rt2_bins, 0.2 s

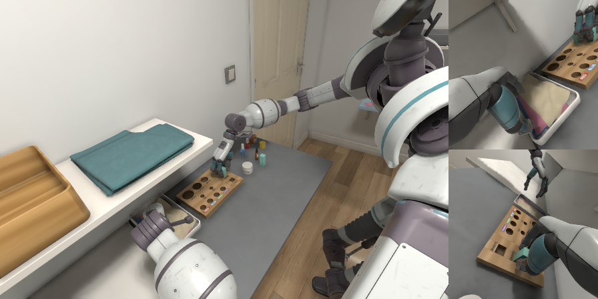R 642 -164 64, 7 1 -100, 46 89 4, 23, tips 21 35 153, 30 78 155, 5 79 154. L 764 226 94, 15 -14 -98, -71 67 -20, 74, tips 21 -10 153, 30 -105 155, 5 -105 154. Base. Camera 356 604 755, 27 -78 -57, -96 -27 -9

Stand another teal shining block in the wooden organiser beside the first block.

0 128 128 128 128 128 128 178 128 124 128 128 133 128 128 132 128 128 128 128 128 128 128 95 128 128 128 128 128 128 128 128 128 128 128 128
